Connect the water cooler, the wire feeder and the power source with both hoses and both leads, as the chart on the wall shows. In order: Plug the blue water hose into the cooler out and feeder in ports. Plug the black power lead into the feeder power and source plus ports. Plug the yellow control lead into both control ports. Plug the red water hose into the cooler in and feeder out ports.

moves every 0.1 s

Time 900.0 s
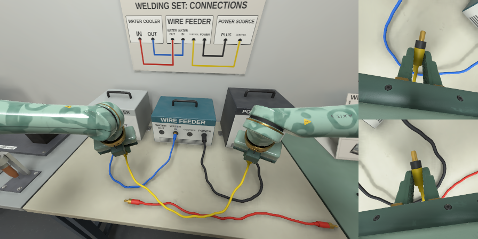C536 R565597327524593529585495448016e616529281 L456599333491593536594496534016e395529286

R527506520501491500500 L550505521501509499500
R527506520501491500500 L549505522501509499500
R527506519500490500500 L549505521501509499500
R527505520500490499500 L549505522501510499500
R527505520500491499500 L549505522501510499500
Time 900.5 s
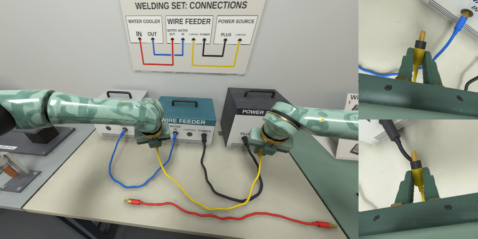C536 R579601338519593533593494464016e623533274 L483602344498593537598495517016e417533299

R527505520500491500500 L548505522501509499500
R526506519500491500500 L548506521501509499500
R524509517501491500500 L545509519501509499500
R522513515501491500500 L540513516501509499500
R518517512500491500500 L532517513500509499500
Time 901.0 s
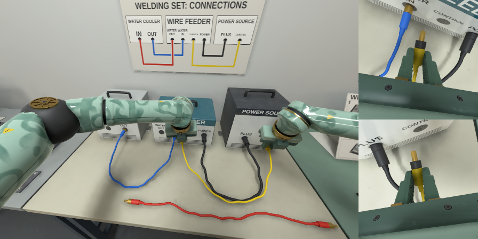C536 R593606348513593535598494480016e626537271 L508607355506593537600494500016e440542303

R514518509500492499500 L525519510501508499500
R509515505501494499500 L517516506501506499500
R505510503501496500500 L509511504501504500500
R502504501 L503505502
R501501499500499500500
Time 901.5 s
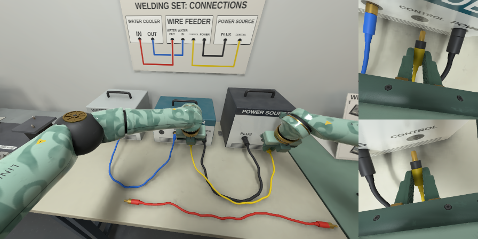C536 R598613352510592537599493490016e627540271 L517614358510592537599493490016e449549303

R500499499
L499499500
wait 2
L499499500
R499499500
L499499500
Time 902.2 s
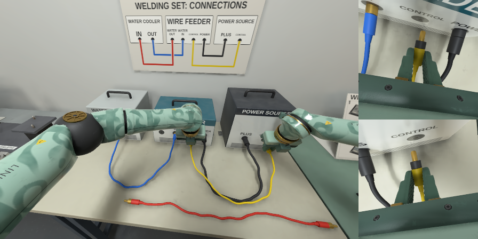C536 R598613352510592537599493490016e627540271 L517614358510592537599493491016e449549303

hold
hold
hold
R504499503 L497500503500501500500
R507499507 L494501507501501500500
R506499508500499500500 L495501508
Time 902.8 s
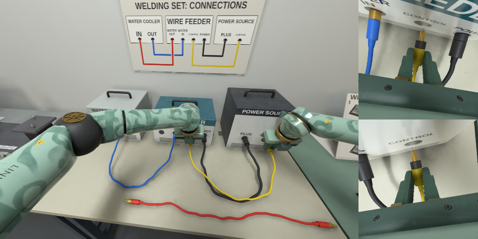C536 R600613354510592537599493491016e626540271 L515615360510592537599493490016e448549303

R504499507 L497500507
R502499507 L499499507
R501499508 L500499508
R501499510 L501499510
R501499511 L501499511
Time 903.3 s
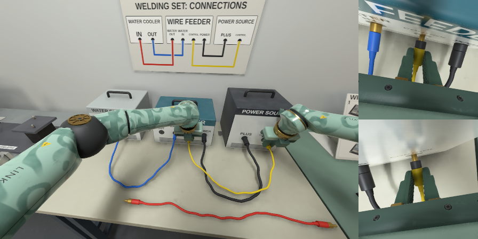C536 R601613358510593537599493491016e624541274 L515615364510592537599493489016e451550303

R502500513501500500500 L501500513
R502500513 L501500513
R502500513 L501500513
R502500512
R501500506 L500500506
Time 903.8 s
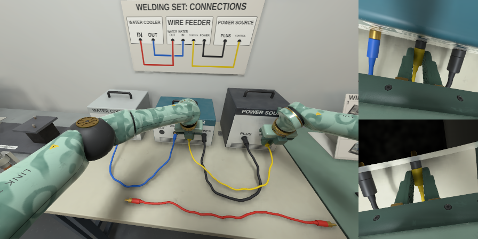C536 R601613361509593536599493491016e623541278 L515615368510593536599493490016e455552303

R501500503 L500500503
R500500500 L499500500
R500500498 L499500498
hold
hold
hold
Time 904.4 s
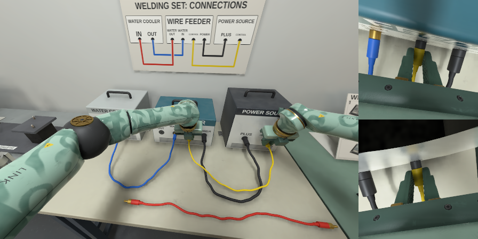C536 R601613360510592537599493491016e624541275 L515615366511592538599493489016e452551302

hold
R500499498500500500516 L499500498500500500516
hold
hold
hold
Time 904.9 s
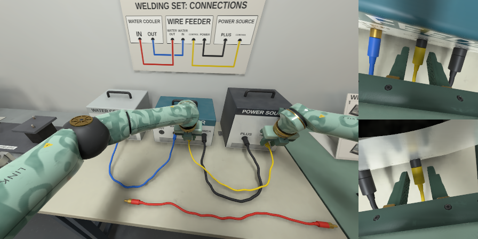C536 R601613359510592537599493491032e624541275 L515615366511592538599493489032e451551302

R499497498 L500496498
R499492495 L499491495
R499484491500501500500 L497484491500499500500e490486502
R498477486500503500500 L495477486500498500500e486480503
R499478484500507500500 L491476485500495500500
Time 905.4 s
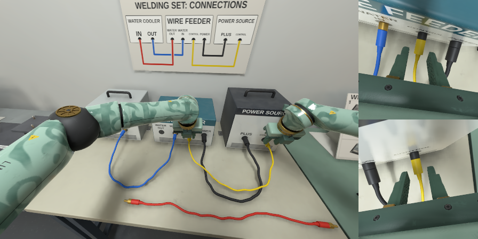C536 R600605355511592537599493488032e626538271 L513607361510592538599493492032e447545303

R502483484500511500500 L487481486500492500500
R505489485500515500500 L484487488499489501500
R507493486500517501500 L482490489499487501500
R507495486499518501500 L481492489500486501503
R507495486500519501500 L481493490500486501500
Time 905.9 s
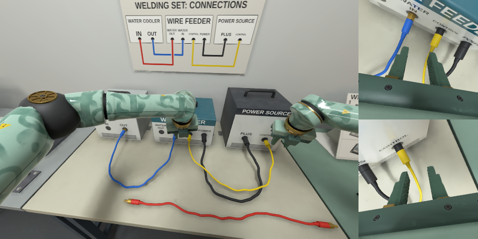C536 R603600347520592533591495459032e629535267 L504601355500592539599494513035e440537303

R507496487500519500500 L481494490499486501500
R507498486500518500500 L481496489499486501500
R507499486500518500500e500495499 L480498488499486501500
R508500486500519500500 L479500488499486501500
R508500486500519501500 L479501488499487501503
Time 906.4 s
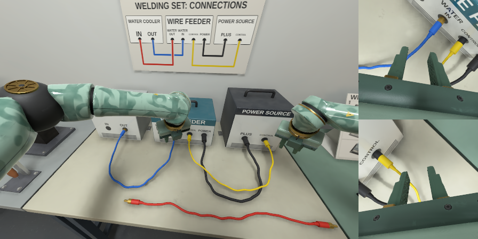C536 R608600340529592525571496430032e630534266 L494600349489592537592496539035e435532302

R508501485500518501500 L479502488499487501500
R508501485500518500500 L480501487500486501504
R507501486501519500500 L480501487500486501500
R507502486501519500500 L480501487499486500505
R507502486500518500500 L480501488499487500500
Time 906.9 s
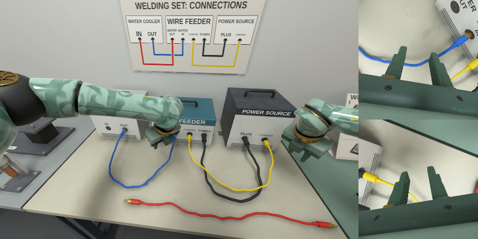C536 R612601332535593515543498410032e631535264 L483601343479593532579497561040e430528301

R507501485500518500500 L479502487499487501500
R507501485500519500500 L480502487499486501500
R507505486501519500500 L481506488499486501500
R506511488501518500500 L484512490499487500503
R505517489500518500500 L487519491499487500500
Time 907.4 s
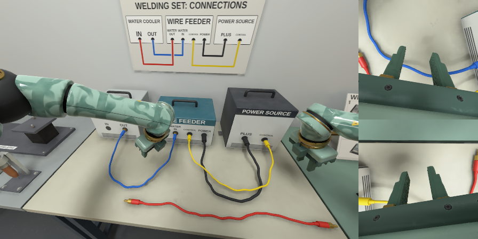C536 R616605325537593503510499400032e632536262 L473605337471593524562499579043e426525300

R503522492500517500500 L489525492499487500500
R502521494501514500500 L492524494499490501500
R501515496501510500500 L495518496499493501500
R501508497500505500500 L498509498500496500500
R500503498500502500500
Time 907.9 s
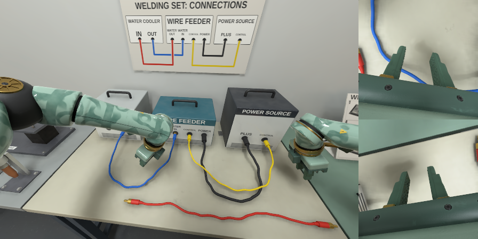C536 R616613323537593496491500400032e631540264 L470614335467593519550500587043e427530301

hold
hold
hold
B496500500
B485502500
R500499498 L500499498 B470503500
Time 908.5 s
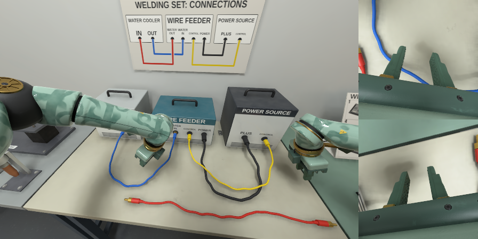C537 R616614322537593496490500400032e630540263 L470615334467593518550500587043e427530300

B456504500
B448505500
B447506499
B452505500
B462504500
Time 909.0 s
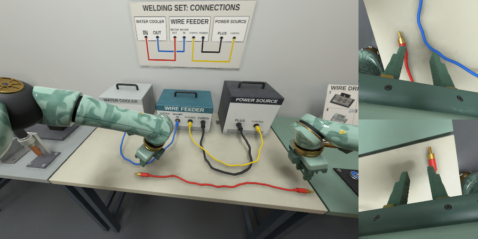C536 R616613323537593496490500400032e631540265 L470615335468593519550500587043e427530302

B476503500
hold
hold
hold
hold
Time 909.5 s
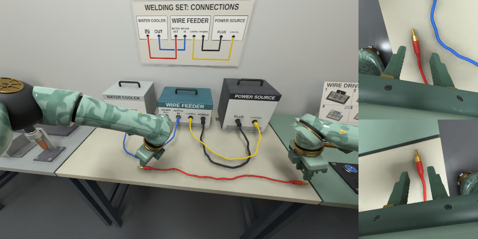C536 R616614323537593496490500400032e631540264 L470615334467593519550500587043e427530300

hold
hold
hold
R502509500 L497510501500499500497
R505519500 L494520502500497500500
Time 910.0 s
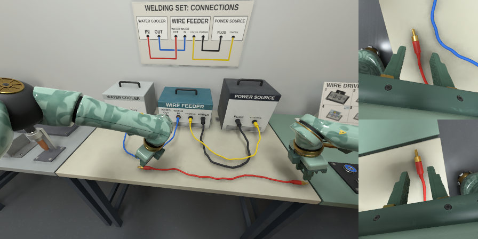C536 R617615323537593496490500400032e631541265 L469616335467593519549500587040e427531301

R506528500 L492529504500497500500
R506530501 L492532504500497500500
R504525500 L494527502
R501517499 L497517500
R500509499 L500509499
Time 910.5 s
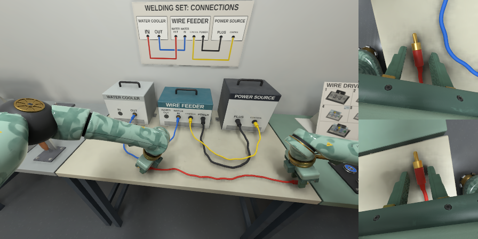C536 R619629323537593496490500400032e629546267 L466630336466593517546500589040e428541302

R500504499 L500504499
L500502499
hold
R500500500500500500468 L500501499500499500460
hold
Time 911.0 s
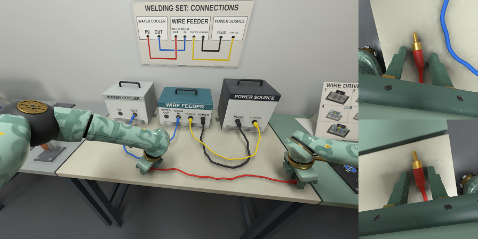C536 R619630323537593496490500400032e629547267 L466631336466593517546500589040e428541302

hold
L500501501
hold
hold
R500499500
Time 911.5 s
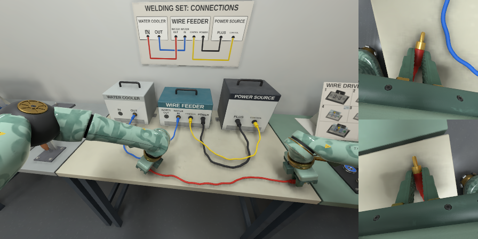C536 R619630323537593496490500400015e629547267 L466631336466593517545500589014e428541302

R500494500500499500500 L500496500500502500500
R499488501501497500500 L500490500500503500500
R496479502502494500500 L499480501500505500500
R492471502502490500500 L497471502500507500500
R484466506503487500500 L493467504500509500500
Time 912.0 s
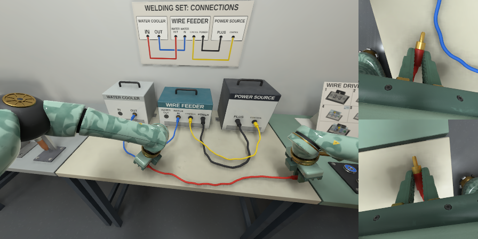C536 R617621324537593502500502400015e631544264 L466623337468593519552500586014e425536301

R475466509503485500500 L490466506500511500500
R468466511503484500500 L487466507500513500500
R463467512504483501500 L485467508500513500500
R460470513504482501500 L485470509500513500500
R458475513503483501500 L484475509500513500500
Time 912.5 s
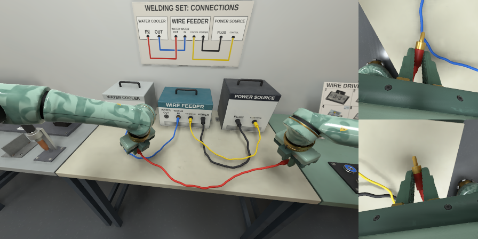C536 R600604330533592519530509405015e629537266 L459606341474593526570500571014e413527296

R455483514503485502500 L482483510500512501500
R452489515503485502500 L481489511500511501500
R450493515503486502500 L480493512500510500500
R448495515503486502500 L480494511500510500500
R448496515503486502500 L479495511500510500500
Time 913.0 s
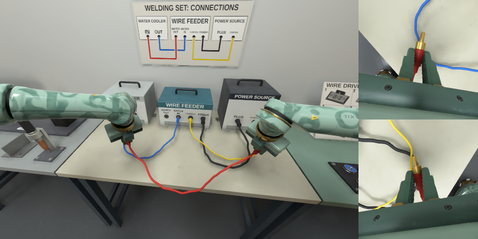C536 R574598338524592532554514417015e619534279 L449600347479593531584500555014e402528291

R448495515503486502500 L480495511500510500500
R447495515502486503500 L480496511500510500500
R447495515502486503500 L479496511500510500500
R448496514503486503500 L479496510500511500500
R448496514503486503500 L480497510500510500500
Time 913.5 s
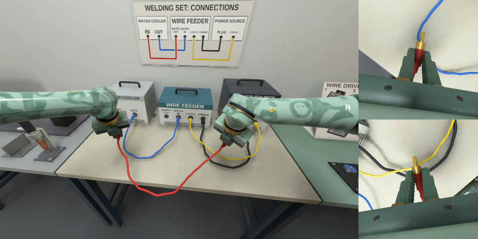C536 R545596346511591540573520435015e604534292 L438598353486593534593500537014e394531286

R448500514502486503500 L480500511500510500500
R448503515502487503500 L480503511500510501500
R448506515502487503500 L480505511501509501500
R448507514502488503500 L480507510501509500500
R448507514502488503500 L480507510500510500500
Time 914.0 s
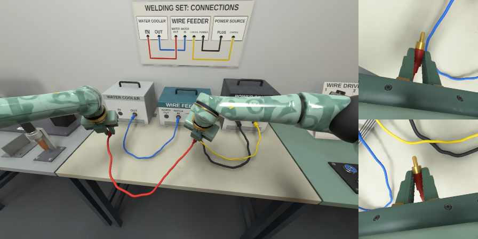C536 R517598353497590544585525454015e585537301 L427600360492593537598500520014e389536282

R448507514502487503500 L480507510500510500500
R448507514502487504500 L480507510500509500500
R449508513501487504500 L480509510500509500500
R452510512501488503500 L482511509500509500500
R457514512502488503500 L484514508500509500500
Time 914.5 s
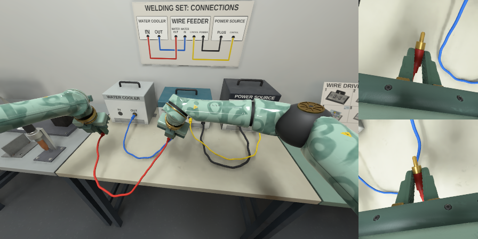C536 R489602360482589543592530476015e563544304 L417605365499593537600500502014e386541280

R465518509502489503500 L487517507500508500500
R475520507501491503500 L491520505500507500500
R484517505501493502500 L495516503501505501500
R491512503500496501500 L497511501501503501500
R497505501500498501500 L498505500500501500500
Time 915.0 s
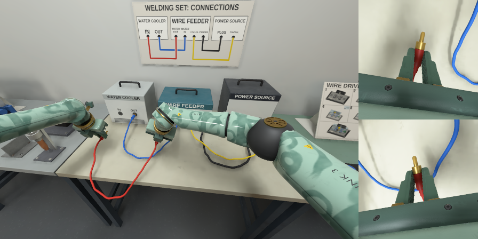C536 R475611363473587540594533490015e551552302 L412614368503593538600500491014e387547280

R500501500
hold
hold
hold
hold
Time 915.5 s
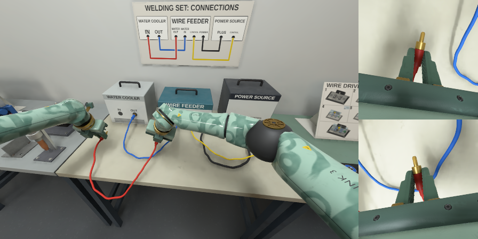C536 R475612363472587540594534491015e552553302 L412615368503593537600500491014e387547281

R501500499 L501499498
hold
R501499499
hold
hold
L501499499
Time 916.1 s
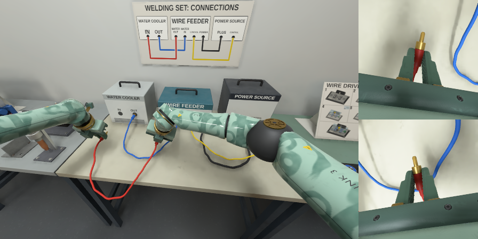C536 R476612363472587540594534491015e552553302 L412615368503593537600500491014e387547280

hold
B502500500
B505499500
B509499500
B511499500
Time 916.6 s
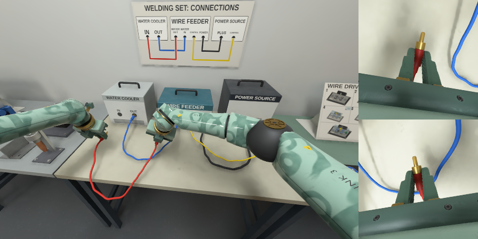C536 R475612363472587540594534491015e552553302 L412614368503593537600500491014e387547280

B514499500
B516499500
L500499500 B518498500
B519498500
B521498499
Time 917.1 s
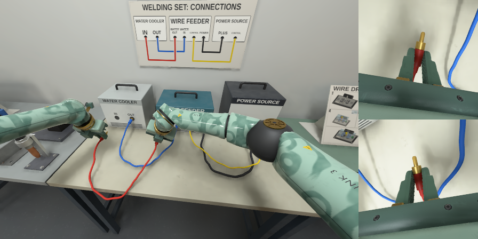C536 R475612363472587540594534491015e552553301 L412614368503593537600500491014e387547279

B522498499
B522498500
B522497500
B522497500
B521498500
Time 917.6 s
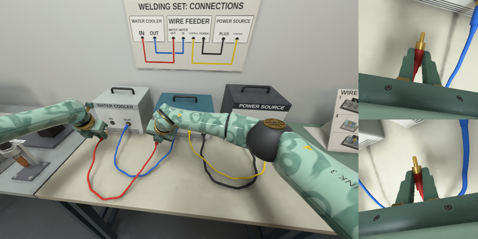C536 R475612363472587540594534491015e552553301 L412614368503593537600500491014e387547279

B520498500
B518498500
B516499500
B514499499
B512499500
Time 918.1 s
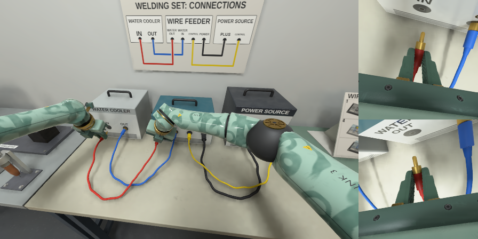C536 R476612363472587540594534491015e552553302 L412615368503593537600500491014e387547280

B509499500
B506499500
hold
hold
R500499500 L499499500
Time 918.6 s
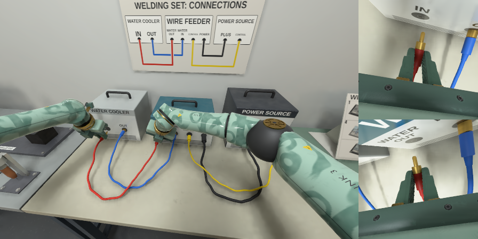C536 R476612363472587540594534491015e552553302 L412614368503593537600500491014e387547281

R503500505501500500500 L497499505
R505501510501501500500 L495499510501501500500
R504501511501501500500 L495499510
R502500508 L497499508
R501499507501500500500 L499498508
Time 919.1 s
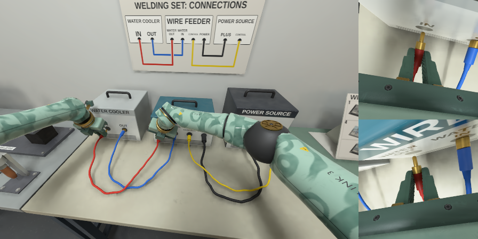C536 R477613368473587541594534491015e550554302 L410614373504592538599500490014e389548283

R501499508 L501498508
R501499510 L502499509
R502499511 L501499510
R501499514 L502499513
R501499515 L501499515
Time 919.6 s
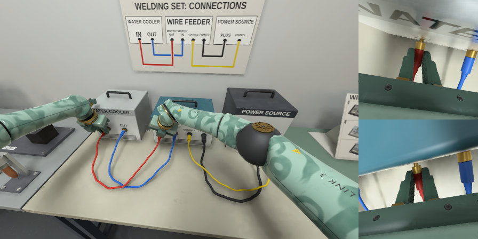C536 R478613373473587540594534490015e546554302 L410614378504593537599500490014e394549288

R501499513 L501499512
L501500511
R500499507 L501500506
R500499501 L500500501
R500499499 L500499498
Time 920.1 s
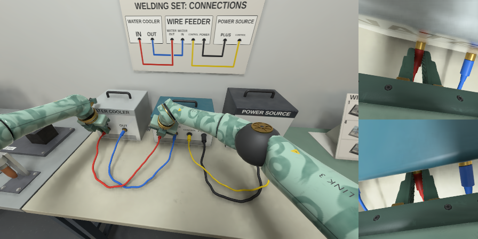C536 R478613373473587541594534490015e545554301 L411614378504593537599500490014e395549288

R500499497 L500499497
R500499496 L500499497
hold
hold
R500499497500500500515 L500499497500500500516
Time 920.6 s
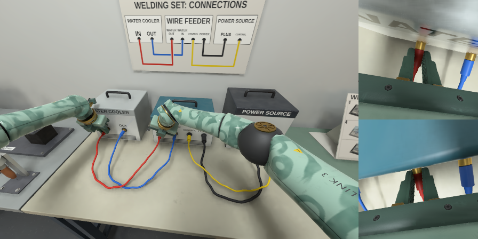C536 R478613373472586542593534491015e547554301 L411614377504592538599500490014e394549286

hold
hold
hold
R501499499 L501499499
R502493496 L500494496
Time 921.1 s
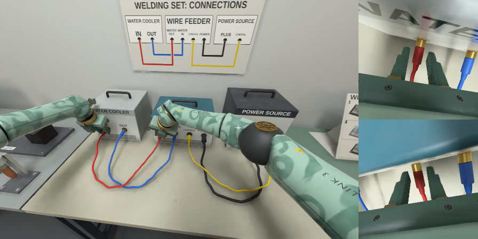C536 R478612372472586542594534491030e547554301 L411614376504592538599500490030e393549286

R504486491500500499504 L499486492500500500503
R505478484499500498500 L498476486
R507471479499500495510 L498469480500500500511
R506466474499500490500 L498465475e479480479
R504466471498500485512 L498465472500500500511
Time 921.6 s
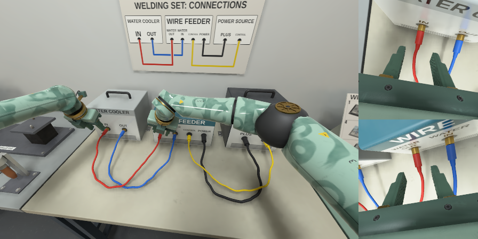C536 R480599362482589542597524491056e554543303 L409600367503592539600500490055e385542279

R502467471498500483500 L497466472
R501470473497500483504 L497470474499500499505
R501477480498500486500 L499477480
R501484487498500491500 L500485486
R500492493499500496500 L500492493
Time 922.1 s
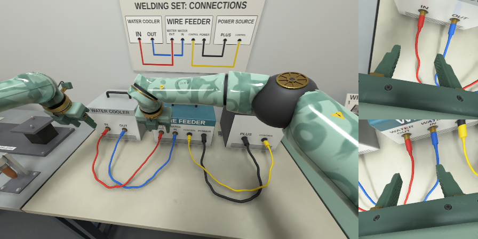C536 R481586352503592539599501490060e546528301 L409587357504592538600500490060e378536269

hold
hold
hold
hold
hold
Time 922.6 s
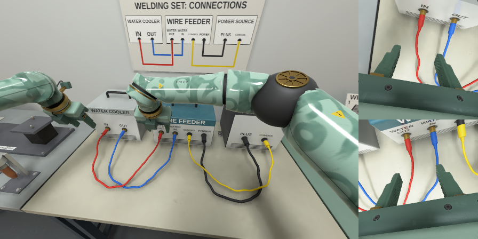C536 R481586351503592539600501490060e546527300 L408587356504592538600500490060e377536269

hold
hold
hold
hold
hold
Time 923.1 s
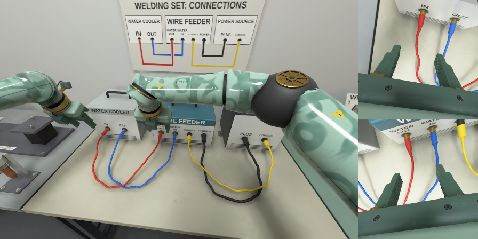C536 R481586351503592539600501490060e546527300 L408587356504592538600500490060e377536269

done
